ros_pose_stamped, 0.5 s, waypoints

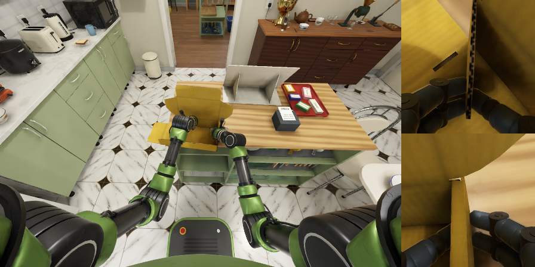R 645 -110 36, 75 -10 -65, -14 -99 -1, 6, tips 0 -14 143, 12 9 145, -12 9 145. L 656 91 29, 37 28 -89, 61 -79 0, 0, tips 0 6 144, 12 -7 146, -12 -7 145. Base. Head 0 54. Camera 103 0 746, 58 0 -81, 0 -100 0
right_pose: {position: {x: 0.6450, y: -0.1099, z: 0.0355}, orientation: {x: 0.906, y: -0.064, z: 0.418, w: 0.025}}
right_gripper: {position: 0.0059}
right_thumb: {thumb_x: 0.0000, thumb_y: -0.0140, thumb_z: 0.1430}
right_index: {index_x: 0.0115, index_y: 0.0090, index_z: 0.1452}
right_middle: {middle_x: -0.0115, middle_y: 0.0091, middle_z: 0.1450}
left_pose: {position: {x: 0.6556, y: 0.0908, z: 0.0294}, orientation: {x: -0.918, y: -0.316, z: -0.227, w: 0.076}}
left_gripper: {position: 0.0000}
left_thumb: {thumb_x: 0.0000, thumb_y: 0.0064, thumb_z: 0.1441}
left_index: {index_x: 0.0115, index_y: -0.0075, index_z: 0.1456}
left_middle: {middle_x: -0.0115, middle_y: -0.0069, middle_z: 0.1452}
base: {forward: 0.0000, left: 0.0000, turn_left: 0.000}
head: {pan: 0.001, tilt: 0.949}

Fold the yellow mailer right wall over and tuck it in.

right_pose: {position: {x: 0.6451, y: -0.1080, z: 0.0256}, orientation: {x: 0.900, y: -0.065, z: 0.430, w: 0.032}}
right_gripper: {position: 0.0145}
right_thumb: {thumb_x: 0.0000, thumb_y: -0.0192, thumb_z: 0.1432}
right_index: {index_x: 0.0115, index_y: 0.0141, index_z: 0.1451}
right_middle: {middle_x: -0.0115, middle_y: 0.0142, middle_z: 0.1450}
left_pose: {position: {x: 0.6545, y: 0.0893, z: 0.0256}, orientation: {x: -0.920, y: -0.315, z: -0.221, w: 0.075}}
left_gripper: {position: 0.0001}
left_thumb: {thumb_x: 0.0000, thumb_y: -0.0188, thumb_z: 0.1298}
left_index: {index_x: 0.0115, index_y: 0.0174, index_z: 0.1316}
left_middle: {middle_x: -0.0115, middle_y: 0.0178, middle_z: 0.1294}
